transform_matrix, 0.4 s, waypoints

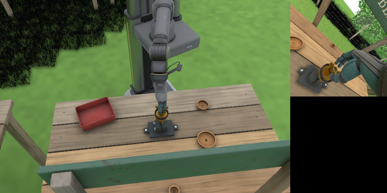R 543 -285 973, 0 0 -100, 87 -50 0, 29, tips 13 18 104, 20 60 105, 5 60 105. Camera 1015 -580 1740, -56 27 -78, 46 89 -3
matrix: 0.500 0.866 0.001 0.543 0.866 -0.500 -0.001 -0.285 -0.001 0.002 -1.000 0.973; gripper: 0.029; thumb: 0.013 0.018 0.104; index: 0.020 0.060 0.105; middle: 0.005 0.060 0.105

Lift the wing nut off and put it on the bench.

matrix: 0.500 0.866 0.001 0.543 0.866 -0.500 -0.002 -0.285 -0.002 0.002 -1.000 0.969; gripper: 0.027; thumb: 0.013 0.021 0.105; index: 0.020 0.059 0.105; middle: 0.005 0.057 0.105
